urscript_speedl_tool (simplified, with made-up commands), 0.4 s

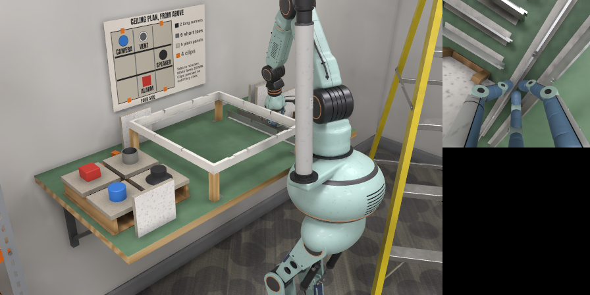R 247 857 1852, 12 99 12, -70 17 -69, 11, tips 0 -15 147, 11 6 147, -11 6 147. Base. Camera 891, 0 47 88, 100 0 0

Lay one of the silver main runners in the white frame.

speedl(in_tool([0.001, -0.004, 0.016, 0.00, 0.00, 0.00]), a=5)
rq_move(255)
set_thumb([0.000, 0.018, -0.007])
set_index([-0.022, -0.013, -0.012])
set_middle([0.024, -0.013, -0.012])
set_base([0.000, 0.000, 0.000])
